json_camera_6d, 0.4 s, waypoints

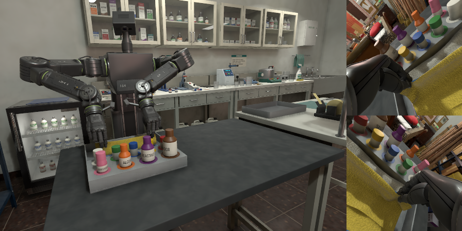R -262 110 719, 4 97 23, 45 19 -87, 0, tips 12 35 105, 21 41 105, 5 43 106, -8 36 47, -18 35 43. L -94 82 783, 4 97 23, -45 -19 87, 0, tips 13 -32 105, 21 -39 105, 6 -40 106, -9 -36 47, -18 -35 43. Base. Camera 327, -4 -97 -23
{"right": {"position": [-0.262, 0.110, 0.719], "rotation": [0.891, -0.139, 0.432, 0.452, 0.188, -0.872], "gripper": 0.000, "thumb": [0.012, 0.035, 0.105], "index": [0.021, 0.041, 0.105], "middle": [0.005, 0.043, 0.106], "ring": [-0.008, 0.036, 0.047], "little": [-0.018, 0.035, 0.043]}, "left": {"position": [-0.094, 0.082, 0.783], "rotation": [-0.891, 0.136, -0.434, -0.453, -0.189, 0.871], "gripper": 0.000, "thumb": [0.013, -0.032, 0.105], "index": [0.021, -0.039, 0.105], "middle": [0.006, -0.040, 0.106], "ring": [-0.009, -0.036, 0.047], "little": [-0.018, -0.035, 0.043]}, "base": [0.000, 0.000, 0.000]}

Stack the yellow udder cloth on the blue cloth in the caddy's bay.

{"right": {"position": [-0.256, 0.128, 0.712], "rotation": [0.891, -0.139, 0.432, 0.452, 0.185, -0.873], "gripper": 0.000, "thumb": [0.019, 0.075, 0.081], "index": [0.013, 0.023, 0.095], "middle": [0.003, 0.024, 0.093], "ring": [-0.008, 0.035, 0.047], "little": [-0.018, 0.034, 0.043]}, "left": {"position": [-0.088, 0.101, 0.775], "rotation": [-0.891, 0.134, -0.434, -0.452, -0.185, 0.872], "gripper": 0.000, "thumb": [0.018, -0.070, 0.082], "index": [0.013, -0.022, 0.095], "middle": [0.002, -0.021, 0.093], "ring": [-0.009, -0.036, 0.046], "little": [-0.018, -0.035, 0.043]}, "base": [0.000, 0.000, 0.000]}
